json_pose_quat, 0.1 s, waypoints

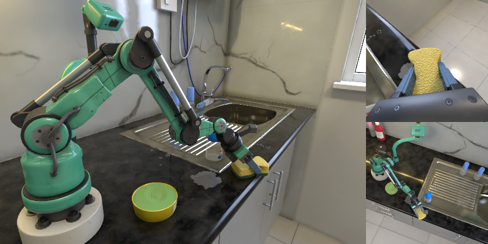R 458 159 22, 67 9 -74, 13 -99 0, 42. Camera 185 -375 342, 12 94 -32, 99 -12 2
{"arm": {"position": [0.458, 0.159, 0.022], "rotation": [0.025, -0.930, -0.061, -0.362], "gripper": 0.042}}

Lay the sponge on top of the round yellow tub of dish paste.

{"arm": {"position": [0.434, 0.131, 0.022], "rotation": [0.011, -0.934, -0.029, -0.357], "gripper": 0.040}}
